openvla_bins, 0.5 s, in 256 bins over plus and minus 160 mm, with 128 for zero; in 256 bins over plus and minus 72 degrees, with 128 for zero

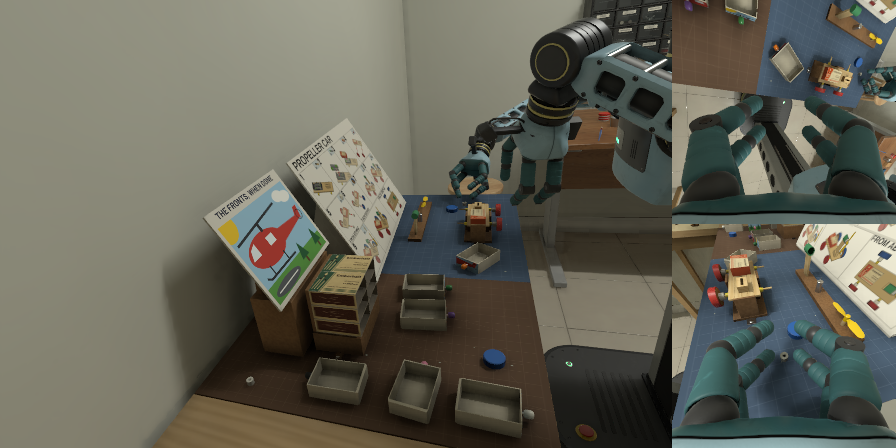R 357 -95 1068, -44 76 -48, -83 -13 55, 20, tips 19 -18 131, 19 18 131, -19 18 132, -19 -18 131. L 309 -65 640, 9 66 75, 1 -75 66, 42, tips 19 28 131, 19 -29 131, -19 -29 131, -19 29 131. Base. Camera 450, -14 -90 -41

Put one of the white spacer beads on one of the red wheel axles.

127 135 128 128 128 128 45 128 128 128 128 128 128 128 128 128 128 128 128 128 128 128 128 128 128 96 128 128 128 128 128 128 128 128 128 128 128 128 128 128 128
